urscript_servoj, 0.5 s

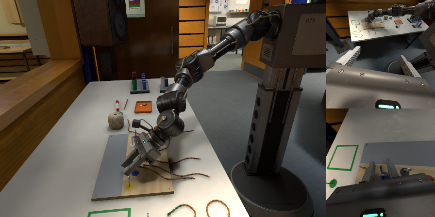R joints 39 57 -43 54 -23 -51 -73, 570 -785 35, 31 -70 -64, -92 -40 0, 32. L joints 101 32 -74 86 -62 46 -120, 540 59 447, -21 -82 -53, -96 28 -7, 110. Torso joints 767. Camera 1092 -618 492, -91 -7 -42, -6 100 -2
servoj([0.6850, 0.9903, -0.7568, 0.9390, -0.4091, -0.8856, -1.2717]) # right
rq_move(181) # right
servoj([1.7678, 0.5576, -1.2913, 1.4927, -1.0831, 0.8061, -2.0889]) # left
rq_move(0) # left
set_torso([0.767])

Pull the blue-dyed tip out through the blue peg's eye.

servoj([0.6850, 0.9904, -0.7561, 0.9390, -0.4109, -0.8859, -1.2713]) # right
rq_move(255) # right
